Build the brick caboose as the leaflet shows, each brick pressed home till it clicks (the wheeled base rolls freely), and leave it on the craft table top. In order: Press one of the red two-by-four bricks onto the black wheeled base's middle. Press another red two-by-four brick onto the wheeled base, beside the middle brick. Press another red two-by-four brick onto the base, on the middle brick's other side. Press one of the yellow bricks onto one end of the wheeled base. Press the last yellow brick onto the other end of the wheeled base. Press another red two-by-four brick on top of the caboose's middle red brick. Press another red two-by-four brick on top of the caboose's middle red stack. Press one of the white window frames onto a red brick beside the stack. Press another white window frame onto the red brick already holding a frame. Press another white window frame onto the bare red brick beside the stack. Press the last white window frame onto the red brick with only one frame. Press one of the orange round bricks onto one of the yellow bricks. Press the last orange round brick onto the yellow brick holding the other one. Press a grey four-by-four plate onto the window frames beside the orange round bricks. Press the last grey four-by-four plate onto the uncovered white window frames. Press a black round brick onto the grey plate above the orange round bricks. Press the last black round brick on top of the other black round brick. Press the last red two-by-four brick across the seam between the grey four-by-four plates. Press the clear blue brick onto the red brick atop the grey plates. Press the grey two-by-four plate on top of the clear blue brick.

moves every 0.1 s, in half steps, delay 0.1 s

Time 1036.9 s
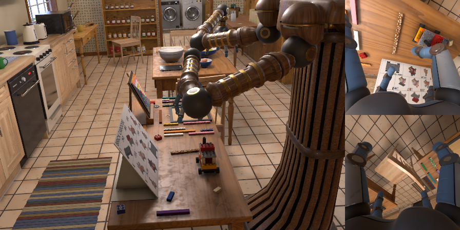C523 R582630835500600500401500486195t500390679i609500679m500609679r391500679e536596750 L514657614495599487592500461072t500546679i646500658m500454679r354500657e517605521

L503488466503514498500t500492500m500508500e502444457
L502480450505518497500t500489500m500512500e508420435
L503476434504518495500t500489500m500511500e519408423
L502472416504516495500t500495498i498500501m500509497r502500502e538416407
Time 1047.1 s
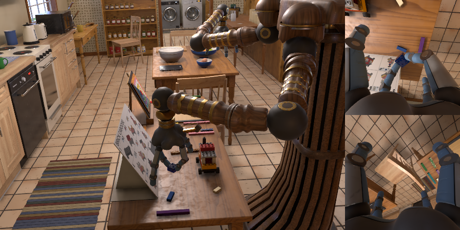C523 R582630835500600500401500486195t500390679i609500679m500609679r391500679e536596750 L495667527506599510581501442026t500522678i616500677m500477678r385500677e575598459

L554488594503470498500e482518513
L554490594502470499500
L557492595502470499500
L558494593502470499500
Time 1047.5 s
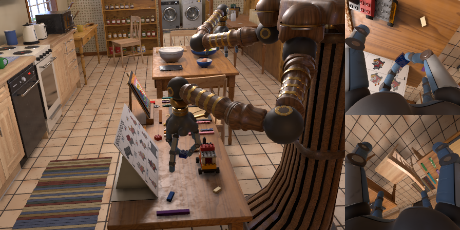C523 R582630835500600500401500486195t500390679i609500679m500609679r391500679e536596750 L506664548504599511593501463026t500522678i616500677m500477678r385500677e571602462

L562496588502470499500e468524525
L564498584502470499500e467526526
L562502578502472499500e466530529
L558506569502474499500
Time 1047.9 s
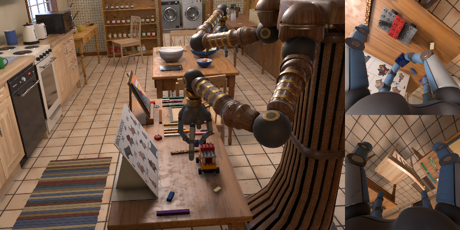C523 R582630835500600500401500486195t500390679i609500679m500609679r391500679e536596750 L520664567501599511599501485026t500522678i616500677m500477678r385500677e564608468

L551506555502478499500
L540508540500484500500
L527508525500490500500
L515508514502494499500
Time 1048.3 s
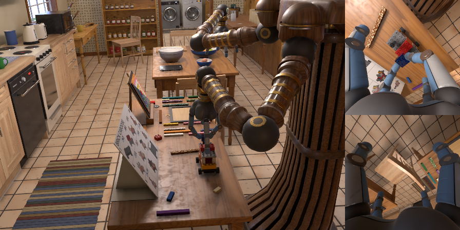C523 R582630835500600500401500486195t500390679i609500679m500609679r391500679e536596750 L529665578499599511600501500026t500522678i616500677m500477678r385500677e560613472

hold
hold
hold
L503500498
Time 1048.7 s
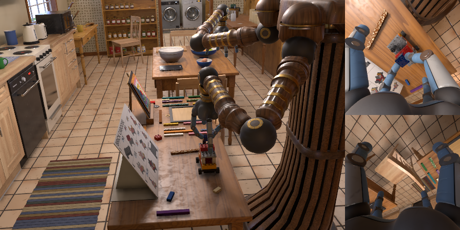C523 R582630835500600500401500486195t500390679i609500679m500609679r391500679e536596750 L530666580500599511600500502026t500522678i616500677m500477678r385500677e560615474

hold
L502504499
L502508499499500498500
L503514498
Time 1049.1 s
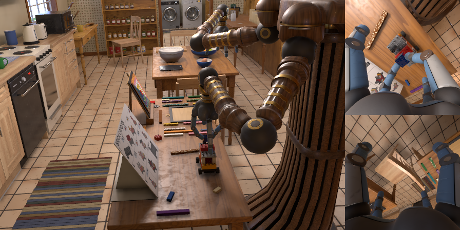C523 R582630835500600500401500486195t500390679i609500679m500609679r391500679e536596750 L530667580500599511600500502026t500522678i616500677m500477678r385500677e560615474

L503518498
L502518496
L500514497
L502508499
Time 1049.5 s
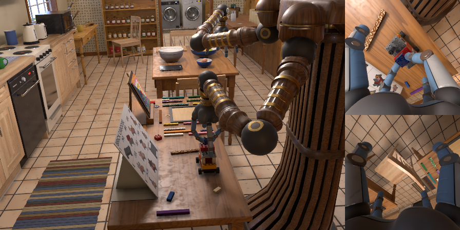C523 R582630835500600500401500486195t500390679i609500679m500609679r391500679e536596750 L531671580501599511600499502026t500522678i616500677m500477678r385500677e561616474

L502504499
L502504499
L503504498
L503502498
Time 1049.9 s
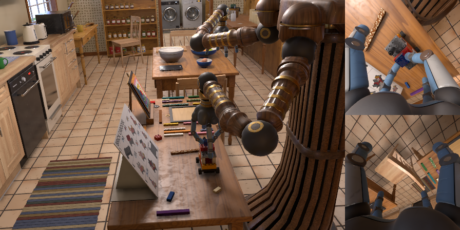C523 R582630835500600500401500486195t500390679i609500679m500609679r391500679e536596750 L531672580500599511600499502026t500522678i616500677m500477678r385500677e561617474

L502502499
L502502499
L500502497
L502502496
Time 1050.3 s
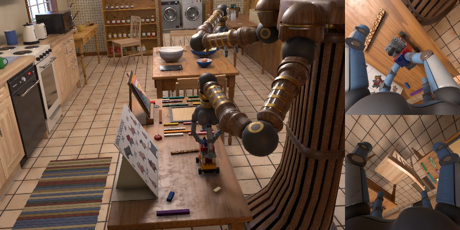C523 R582630835500600500401500486195t500390679i609500679m500609679r391500679e536596750 L530673580501599511600499502026t500522678i616500677m499477678r385500677e561618474

L503502498t500484491m501521488
L502502499
hold
hold
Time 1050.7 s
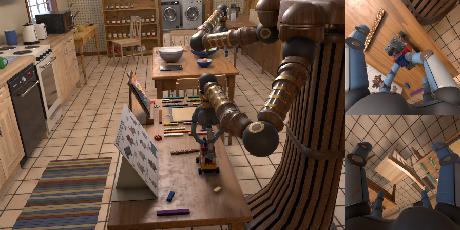C523 R582630835500600500401500486195t500390679i609500679m500609679r391500679e536596750 L531673580500599511600499502025t500522678i616500677m500477678r385500677e562618474

hold
L500504497
L500508497
L502508499
L502510499
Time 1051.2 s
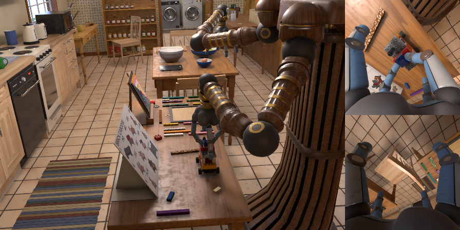C523 R582630835500600500401500486195t500390679i609500679m500609679r391500679e536596750 L531674580500599511600499502025t500522678i616500677m500477678r385500677e562618474

L500514497
L500514497
L502512499
L502514499
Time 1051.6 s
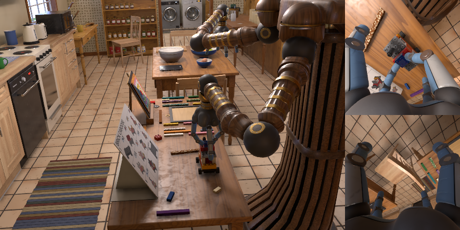C523 R582630835500600500401500486195t500390679i609500679m500609679r391500679e536596750 L531674580500599511600499502025t500522678i616500677m500477678r385500677e562619474

L500514497t500486492m500523488
hold
L500510497
L502506499
